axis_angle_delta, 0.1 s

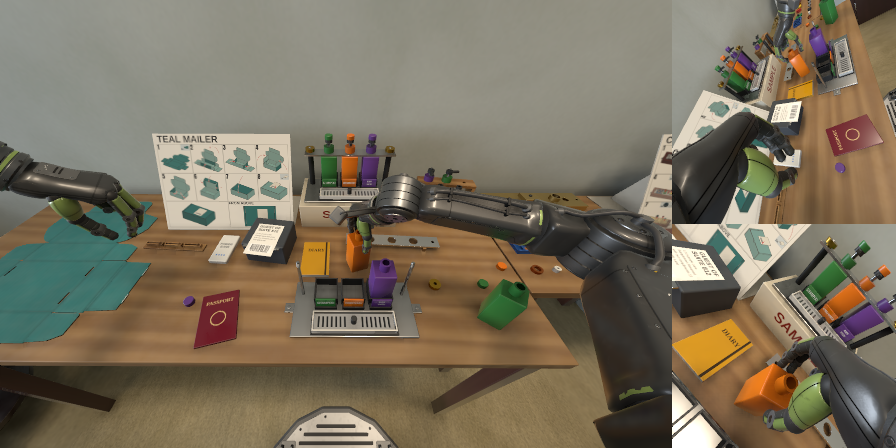R 502 -59 111, 0 0 -100, 95 30 0, 57, tips 15 9 125, 24 81 125, 6 81 125, -10 40 66, -21 39 60. L 399 399 237, 0 0 -100, -47 88 -1, 14, tips 15 -32 124, 23 -61 126, 7 -61 125, -10 -40 66, -21 -39 59. Base. Head 0 43. Camera 105 2 530, 73 0 -68, 0 -100 0

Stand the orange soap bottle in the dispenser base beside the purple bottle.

right position: 0.0 0.0 -1.0; rotation: 0.14 -0.99 -0.03 0.1; gripper: 5.0; thumb: 0.0 0.4 0.0; index: 0.0 -0.5 0.0; middle: 0.0 -0.5 0.0; ring: 0.0 0.0 0.0; little: 0.0 0.0 0.0
left position: 0.0 0.0 0.0; thumb: 0.0 0.0 0.0; index: 0.0 -0.1 0.0; middle: 0.0 -0.1 -0.1; ring: 0.0 0.0 0.0; little: 0.0 0.0 0.0
base: 0.0 0.0 0.0
head: 0.1 0.0
